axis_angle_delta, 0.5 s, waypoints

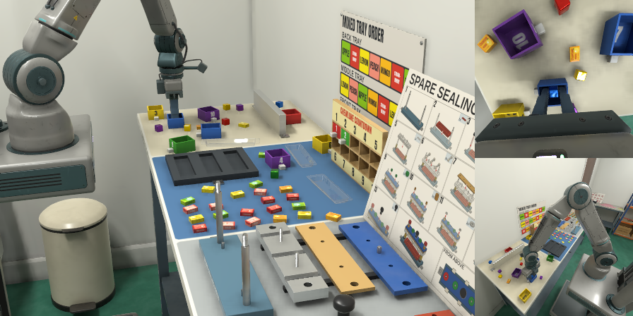R 405 266 24, 0 0 -100, -6 -100 0, 22. Base. Camera 205 -1472 558, 20 91 -36, 97 -22 -3

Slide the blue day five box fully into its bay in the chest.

position: 0.0 0.2 1.4; rotation: 0.00 0.00 -1.00 2.6
base: 0.0 0.0 0.0
